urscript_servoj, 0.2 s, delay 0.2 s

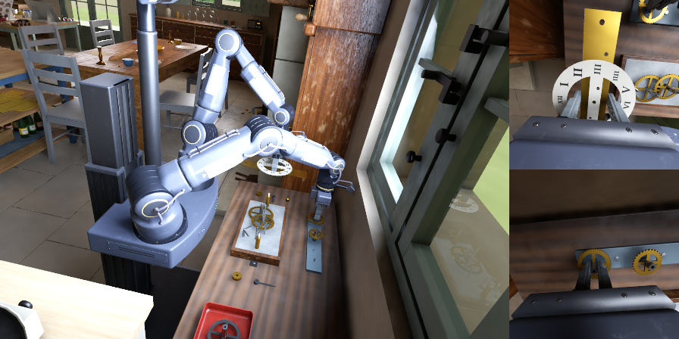R joints -38 76 -12 50 -5 66 36, 551 129 52, 0 0 -100, 1 -100 0, 12. L joints -11 11 -12 120 -23 51 14, 359 249 150, -1 0 -100, 0 -100 0, 48. Torso joints 465. Base. Camera 404 -833 750, -10 86 -50, 98 18 12
servoj([-0.6610, 1.3227, -0.2139, 0.8704, -0.0876, 1.1522, 0.6245]) # right
rq_move(227) # right
servoj([-0.1868, 0.1902, -0.2163, 2.1026, -0.4049, 0.8884, 0.2389]) # left
rq_move(144) # left
set_torso([0.465])
set_base([0.000, 0.000, 0.0000])

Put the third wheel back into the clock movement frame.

servoj([-0.6753, 1.2769, -0.2138, 0.8673, -0.0879, 1.2027, 0.6255]) # right
rq_move(255) # right
servoj([-0.1883, 0.1863, -0.2153, 2.1010, -0.4043, 0.8941, 0.2391]) # left
rq_move(167) # left
